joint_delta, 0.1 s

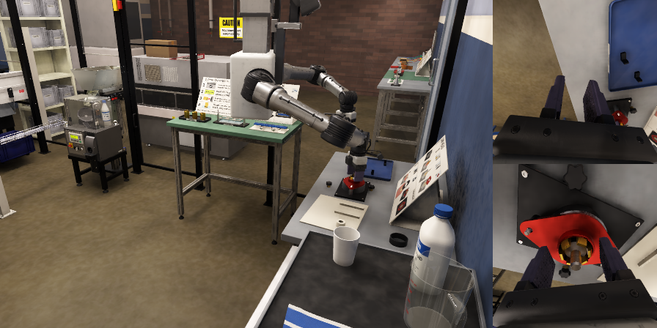R joints 72 28 -103 97 70 -71 55, 480 -100 76, 1 0 -100, 32 -95 0, 66. L joints 78 56 -96 117 76 -78 -63, 441 259 178, 0 -1 -100, 82 -58 1, 30. Torso joints 468. Camera 276 -1651 746, -17 91 -39, 98 19 1

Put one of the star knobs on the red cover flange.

R542500487509538499312500 L499500500499499501500500 T501
